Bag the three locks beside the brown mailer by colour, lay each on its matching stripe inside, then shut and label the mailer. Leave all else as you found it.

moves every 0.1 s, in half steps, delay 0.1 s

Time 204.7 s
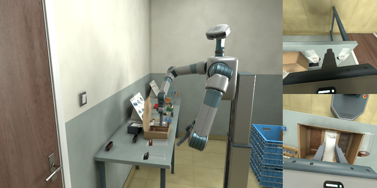C513 R545672692500600500478500402038e581553750 L567680603436577501498500400000e583632523

R504498499
hold
hold
R501498496
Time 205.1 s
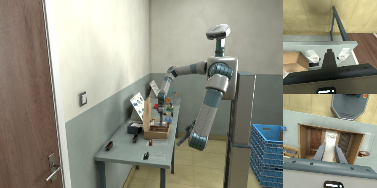C513 R546672692500600500478500403038e581554751 L568679603436577501498500400000e583632523

R500498494
hold
hold
hold
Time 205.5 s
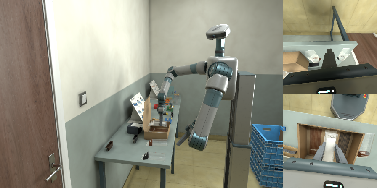C513 R545672692500600500478500403038e581554750 L568680603436577501498500400000e583632523

R498522499 L493492473499502498540
R494548500 L480486443499506496540
R492572500 L466480406500508494540e466438391
R493580498 L456474383500512494523e458414362
R498574499 L452470368500514494500e460392347
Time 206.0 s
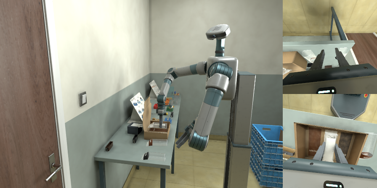C513 R545678692500600499478500403037e580558748 L565678596437578503495499400046e581628514

R499564498 L451470364500514492500e470376342
R502550499 L451468364500514492500e480360344
R502540499 L451468364500514492500e491346353
R502524501 L451468366498514492500
